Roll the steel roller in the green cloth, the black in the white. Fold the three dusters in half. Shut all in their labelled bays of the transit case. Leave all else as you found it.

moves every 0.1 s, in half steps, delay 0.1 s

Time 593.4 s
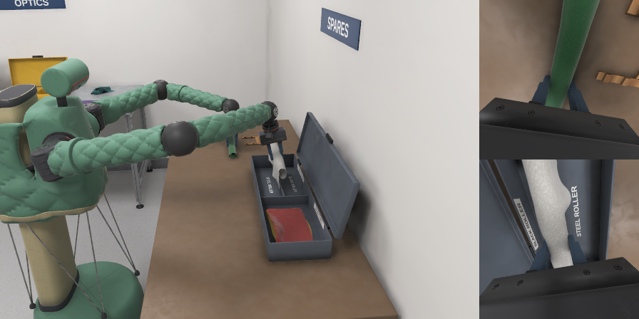C525 R539691664520598502402520492034e447626565 L485721772500600500600500505034e379659842

R543502488
R533502491
R526500491e511516532
R517498493
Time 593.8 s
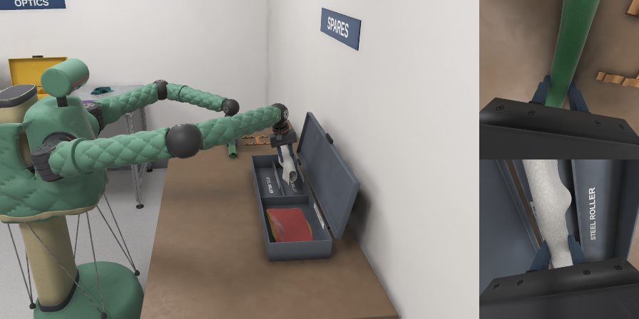C525 R549693662521598501402521493034e449629569 L485721772500600500600500505034e379659842

R509496496
hold
R500496497
hold
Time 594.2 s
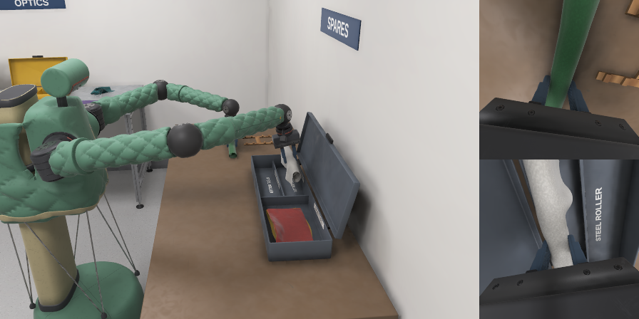C525 R552693661521598501402521493034e449629571 L485721772500600500600500505034e379659842

hold
hold
hold
hold
